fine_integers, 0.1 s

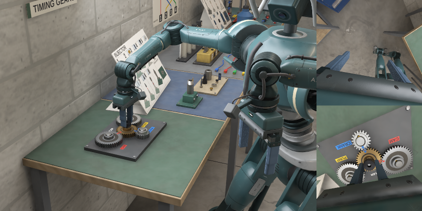R 473 -323 68, 1 0 -100, 72 69 1, 32. L 317 345 287, 0 0 -100, 0 -100 0, 110. Base. Camera 767 1049 789, -27 -87 -42, -96 29 0
47273,-32280,6783,12349,28833,63,3236,31672,34450,28725,31415,8,9,11000,0,0,0

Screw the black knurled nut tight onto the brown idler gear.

47285,-32269,6593,19031,24972,32,41,31711,34444,28717,31416,8,3,11000,10,12,2
